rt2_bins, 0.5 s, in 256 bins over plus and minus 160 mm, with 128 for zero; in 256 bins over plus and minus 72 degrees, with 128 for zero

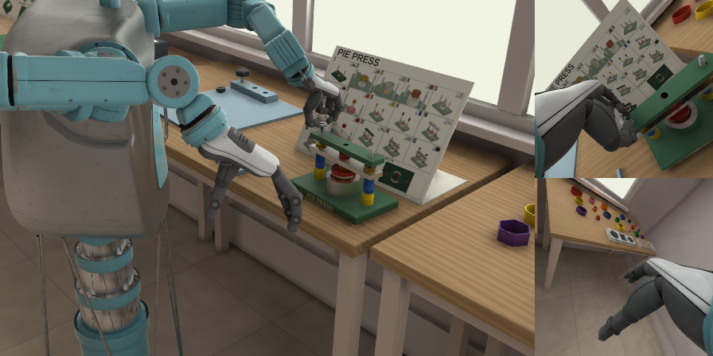R 271 -479 258, 0 0 -100, 96 -29 0, 96, tips 15 -12 123, 21 106 124, 4 106 125. L 514 96 155, 2 1 -100, -88 -47 -2, 10, tips 18 -29 107, 18 -63 108, 6 -45 65. Base. Camera 165 -1267 710, 14 89 -44, 99 -15 1

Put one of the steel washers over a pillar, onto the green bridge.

0 128 128 128 128 128 128 0 128 128 128 128 128 128 128 128 128 128 128 118 128 128 128 255 128 128 128 128 128 128 128 128 128 128 128 128
